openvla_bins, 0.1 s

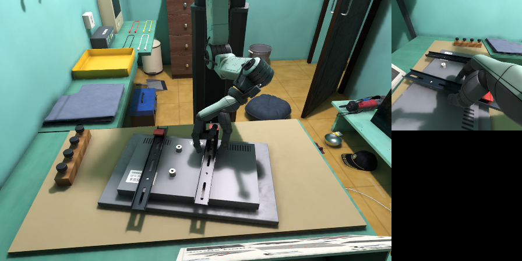R 43 53 745, -6 99 13, -99 -8 14, 27, tips 20 24 148, 20 88 150, 8 52 89, -13 48 80. Base. Camera 595, -1 -78 -62

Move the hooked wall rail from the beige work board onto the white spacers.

128 128 128 128 128 129 52 128 130 128 128 125 128 128 128 128 128 128 128 128 128 128
